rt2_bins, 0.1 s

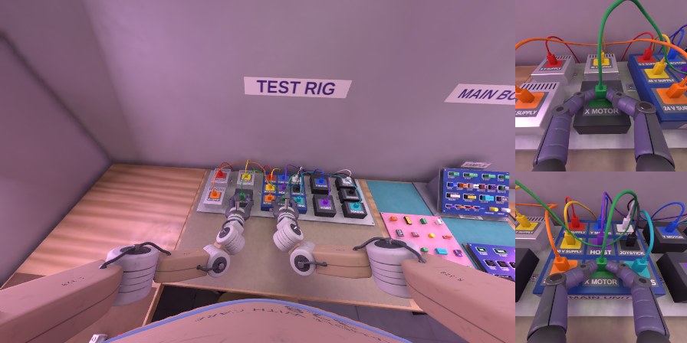R 491 -112 871, 87 -10 -48, -11 -99 1, 8, tips 0 -12 144, 0 13 145. L 505 66 870, 92 -7 -37, -7 -100 0, 8, tips 0 13 145, 0 -12 145. Base. Head 0 48. Camera 91 0 1491, 67 0 -74, 0 -100 0

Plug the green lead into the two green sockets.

0 128 127 129 128 128 128 255 128 128 128 128 128 128 128 128 129 128 128 128 254 128 128 128 128 128 128 128 128 128 128 128
